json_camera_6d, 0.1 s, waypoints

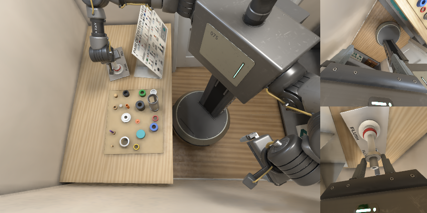R -298 -298 1080, -15 -18 97, -93 35 -7, 43. L 292 157 538, 13 26 96, -42 -86 29, 110. Base. Camera 1045, -5 -33 -94
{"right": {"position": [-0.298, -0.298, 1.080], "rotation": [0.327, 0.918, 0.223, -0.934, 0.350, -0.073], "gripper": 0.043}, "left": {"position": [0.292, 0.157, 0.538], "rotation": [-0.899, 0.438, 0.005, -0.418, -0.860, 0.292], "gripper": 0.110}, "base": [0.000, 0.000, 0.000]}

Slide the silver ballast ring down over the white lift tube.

{"right": {"position": [-0.296, -0.278, 1.136], "rotation": [0.342, 0.913, 0.222, -0.927, 0.367, -0.079], "gripper": 0.032}, "left": {"position": [0.292, 0.157, 0.539], "rotation": [-0.896, 0.443, 0.001, -0.424, -0.857, 0.292], "gripper": 0.110}, "base": [0.000, 0.000, 0.000]}
